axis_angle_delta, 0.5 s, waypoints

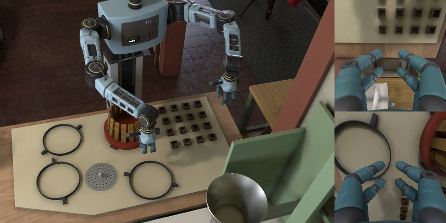R 620 -187 1002, 0 0 -100, -98 18 0, 18, tips 19 -17 131, 19 17 131, -19 17 131, -19 -17 131. L 589 215 1125, 0 0 -100, -98 18 0, 26, tips 19 21 131, 19 -21 131, -19 -21 131, -19 21 131. Base. Camera 1536 -658 2455, -56 34 -76, 44 89 7

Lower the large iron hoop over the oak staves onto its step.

right position: 0.1 0.0 -5.6; rotation: 0.75 -0.66 -0.02 0.1; gripper: 1.8; thumb: 0.0 0.0 0.0; index: 0.0 0.0 0.0; middle: 0.0 0.0 0.0; ring: 0.0 0.0 0.0
left position: 0.0 0.0 -5.6; rotation: -0.62 0.78 0.05 0.1; gripper: 2.6; thumb: 0.0 -0.1 0.0; index: 0.0 0.0 0.0; middle: 0.0 0.0 0.0; ring: 0.0 0.0 0.0
base: 0.0 0.0 0.0
